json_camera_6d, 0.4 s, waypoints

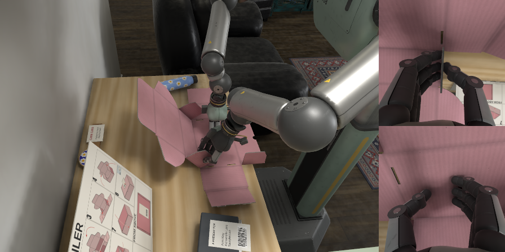R 99 16 1152, -3 70 71, 12 71 -69, 37, tips 0 -29 144, 23 25 146, 0 26 146, -23 26 146. L 58 109 997, -44 65 62, 9 72 -69, 0, tips 0 9 144, 23 -7 146, 0 -7 145, -23 -6 146. Base. Camera 852, 3 -70 -72
{"right": {"position": [0.099, 0.016, 1.152], "rotation": [0.993, -0.061, 0.102, 0.115, 0.712, -0.693], "gripper": 0.037, "thumb": [0.000, -0.029, 0.144], "index": [0.023, 0.025, 0.146], "middle": [0.000, 0.026, 0.146], "ring": [-0.023, 0.026, 0.146]}, "left": {"position": [0.058, 0.109, 0.997], "rotation": [0.891, 0.252, 0.377, 0.088, 0.719, -0.689], "gripper": 0.000, "thumb": [0.000, 0.009, 0.144], "index": [0.023, -0.007, 0.146], "middle": [0.000, -0.007, 0.145], "ring": [-0.023, -0.006, 0.146]}, "base": [0.000, 0.000, 0.000]}

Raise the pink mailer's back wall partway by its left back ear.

{"right": {"position": [0.099, 0.023, 1.163], "rotation": [0.994, -0.057, 0.094, 0.107, 0.711, -0.695], "gripper": 0.039, "thumb": [0.000, -0.029, 0.145], "index": [0.023, 0.026, 0.146], "middle": [0.000, 0.027, 0.147], "ring": [-0.023, 0.027, 0.147]}, "left": {"position": [0.033, 0.108, 0.993], "rotation": [0.945, 0.158, 0.286, 0.089, 0.716, -0.692], "gripper": 0.000, "thumb": [0.000, -0.005, 0.137], "index": [0.023, -0.001, 0.143], "middle": [0.000, 0.000, 0.143], "ring": [-0.023, 0.000, 0.143]}, "base": [0.000, 0.000, 0.000]}
